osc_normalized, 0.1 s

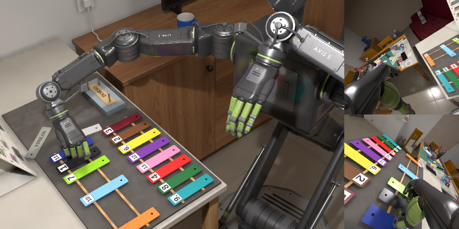R 538 -407 878, -1 -1 -100, 19 98 -2, 26, tips 17 19 107, 16 75 107, 6 43 74, -10 40 66, -22 39 60. L 366 92 1191, 0 0 -100, -100 0 0, 96, tips 15 12 123, 21 -106 124, 4 -106 125, -13 -107 122, -28 -104 102. Base. Camera 1088 570 1945, -53 -54 -65, -67 74 -6

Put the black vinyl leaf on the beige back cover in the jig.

[0.002, -0.001, -0.039, 0.000, 0.000, 0.000, 0.47, 0.000, 0.000, 0.000, 0.000, 0.000, 0.000, 0.000, 0.000, 0.000, 0.000, 0.000, 0.000, 0.000, 0.000, 0.000, 0.000, 0.000, 0.000, 0.000, 0.000, 0.000, -1.00, 0.000, 0.000, 0.000, 0.000, 0.000, 0.000, 0.000, 0.000, 0.000, 0.000, 0.000, 0.000, 0.000, 0.000, 0.000, 0.000, 0.000, 0.000]
